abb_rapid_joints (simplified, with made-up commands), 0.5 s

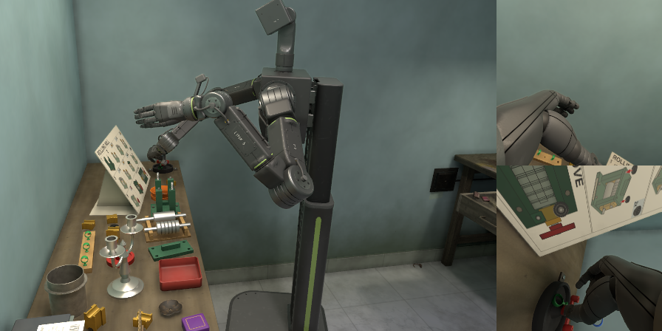R joints 70 30 -110 73 24 -78 67, 597 -301 60, -8 -67 -74, 99 -17 4, 17, tips 13 19 105, 13 61 106, 5 36 62, -8 33 55, -18 33 50. L joints -19 50 54 138 71 -61 85, 421 361 443, 63 -71 -31, -75 -67 1, 81, tips 13 10 103, 18 -89 104, 3 -90 105, -11 -90 102, -24 -88 86. Torso joints 800. Base. Camera 106 1467 689, 4 -94 -33, -100 -5 5
T_ROB_R: MoveAbsJ [70.5,30.3,-109.6,73.1,24.4,-78.4,67.2], v10, fine, tool0;
T_ROB_R: g_MoveTo 17.1;
T_ROB_R: Set_thumb [12.7,18.7,104.9];
T_ROB_R: Set_index [12.7,60.6,105.9];
T_ROB_R: Set_middle [5.3,36.4,62.3];
T_ROB_R: Set_ring [-7.9,33.4,55.3];
T_ROB_R: Set_little [-18.3,33.0,50.2];
T_ROB_L: MoveAbsJ [-19.4,49.5,54.2,138.0,71.4,-60.5,85.4], v10, fine, tool0;
T_ROB_L: g_MoveTo 80.6;
T_ROB_L: Set_thumb [12.6,10.3,103.3];
T_ROB_L: Set_index [17.7,-89.0,104.3];
T_ROB_L: Set_middle [3.3,-89.5,105.3];
T_ROB_L: Set_ring [-10.6,-90.1,102.1];
T_ROB_L: Set_little [-23.7,-87.9,85.7];
Set_torso [800.2];
Set_base [0.0,0.0,0.0];

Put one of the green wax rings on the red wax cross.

T_ROB_R: MoveAbsJ [69.3,31.1,-110.1,72.5,23.0,-76.2,67.5], v20, fine, tool0;
T_ROB_R: g_MoveTo 16.8;
T_ROB_R: Set_thumb [12.9,18.8,104.9];
T_ROB_R: Set_index [12.3,60.6,105.8];
T_ROB_R: Set_middle [5.2,36.9,62.0];
T_ROB_R: Set_ring [-7.9,33.3,55.3];
T_ROB_R: Set_little [-18.2,33.0,50.3];
